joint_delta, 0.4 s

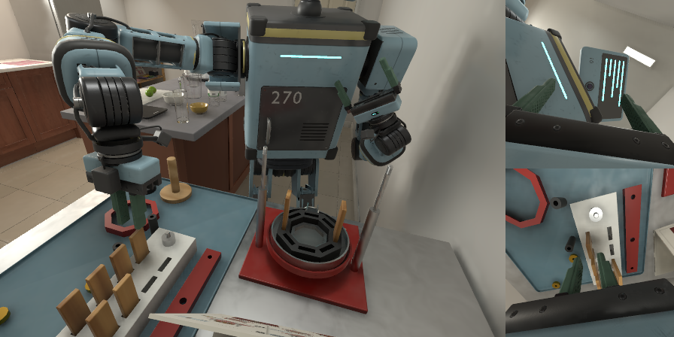R joints 120 60 -118 95 94 -75 -125, 494 -399 1026, 9 -4 -99, 37 93 0, 26. L joints -2 12 -10 140 -32 62 -137, 193 112 1234, -18 -58 79, 57 59 56, 110. Torso joints 502. Base. Camera 850 -213 1337, -86 7 -50, 7 100 3

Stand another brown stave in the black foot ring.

R510498485505501510505500 L501500500502500499501500 B500500500
